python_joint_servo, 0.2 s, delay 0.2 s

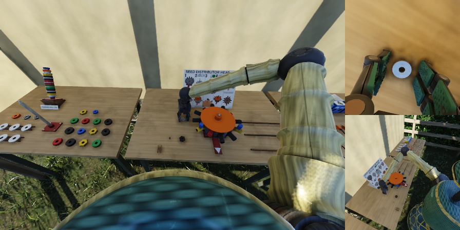R joints 107 33 50 107 97 57 63, 700 -126 817, 0 0 -100, 7 -100 0, 51. Torso joints 647. Base. Head -4 48. Camera 129 -6 1494, 67 -4 -74, -6 -100 0
arm.servo_j([1.871, 0.582, 0.872, 1.868, 1.685, 1.001, 1.091])
arm.gripper.move(0.051)
torso.move(0.647)
base.move(0.000, 0.000, 0.000)
head.move(-0.064, 0.838)

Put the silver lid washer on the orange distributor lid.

arm.servo_j([1.874, 0.583, 0.873, 1.869, 1.688, 1.003, 1.089])
arm.gripper.move(0.021)
